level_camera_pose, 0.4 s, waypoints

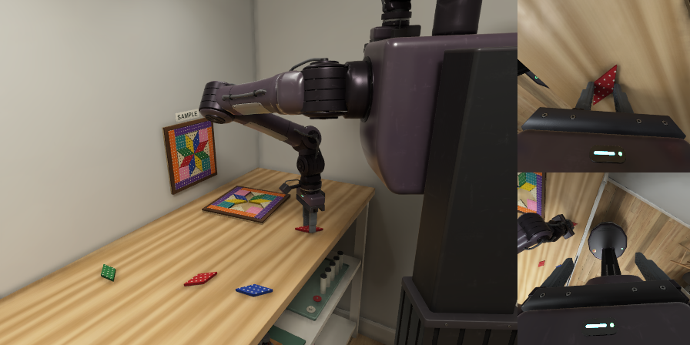R 344 56 885, 0 100 0, 100 0 -7, 110. L 145 510 923, 0 100 0, -28 0 96, 34. Base. Camera 528, -1 33 94, 100 4 0
R586514471500600500600500493110 L536627481500600500472500596034 B500500500

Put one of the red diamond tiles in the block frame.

L533623484500600500463500593024
